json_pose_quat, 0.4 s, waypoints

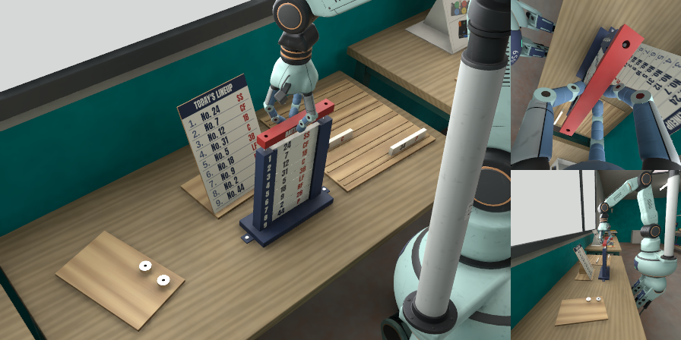R 356 137 292, -4 0 -100, 100 4 -4, 26, tips 0 -26 147, 15 12 144, -14 12 144. Base. Camera -317 796 1036, 55 -47 -69, -62 -78 3
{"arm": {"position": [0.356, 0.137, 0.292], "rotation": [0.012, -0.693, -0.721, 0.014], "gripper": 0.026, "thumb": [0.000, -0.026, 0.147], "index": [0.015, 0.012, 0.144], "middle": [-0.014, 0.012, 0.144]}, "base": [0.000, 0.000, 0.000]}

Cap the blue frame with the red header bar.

{"arm": {"position": [0.356, 0.137, 0.282], "gripper": 0.012, "thumb": [0.000, -0.016, 0.143], "index": [0.011, 0.006, 0.142], "middle": [-0.011, 0.006, 0.143]}, "base": [-0.001, 0.000, 0.000]}
